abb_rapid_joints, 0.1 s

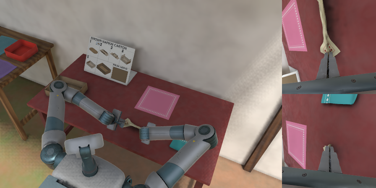R joints 105 27 -115 131 -132 76 22, 589 -77 829, 62 8 -78, -78 -1 -62, 2. L joints 100 39 -109 135 46 -78 14, 588 142 829, 62 -6 -78, -78 -1 -62, 2. Torso joints 552. Base. Camera -333 -410 2158, 65 30 -70, 43 -90 2
T_ROB_R: MoveAbsJ [104.9,27.3,-114.6,131.3,-131.6,75.8,22.5], vmax, fine, tool0;
T_ROB_R: g_MoveTo 2.0;
T_ROB_L: MoveAbsJ [99.7,38.9,-109.2,134.7,46.4,-78.2,13.8], vmax, fine, tool0;
T_ROB_L: g_MoveTo 1.9;
Set_torso [551.9];
Set_base [0.0,0.0,0.0];

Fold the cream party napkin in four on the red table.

T_ROB_R: MoveAbsJ [106.3,27.7,-113.9,130.8,-131.6,76.1,21.5], vmax, fine, tool0;
T_ROB_R: g_MoveTo 4.5;
T_ROB_L: MoveAbsJ [101.1,39.3,-108.5,134.2,46.3,-78.2,12.8], vmax, fine, tool0;
T_ROB_L: g_MoveTo 0.0;
